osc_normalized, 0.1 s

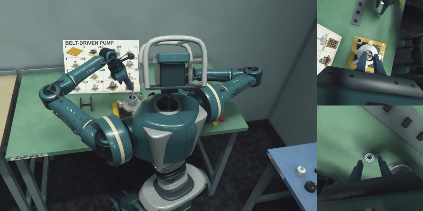R 290 -329 46, 0 -1 -100, 43 -91 1, 43. L 401 -51 207, -15 -46 -87, -95 32 0, 20. Base. Camera -550 465 1082, 59 -44 -68, -54 -84 7

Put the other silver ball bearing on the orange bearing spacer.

[0.000, 0.000, 0.000, 0.000, 0.000, 0.000, 0.21, -0.005, -0.010, -0.013, -0.002, 0.003, -0.009, 0.79, 0.000, 0.000, 0.000]
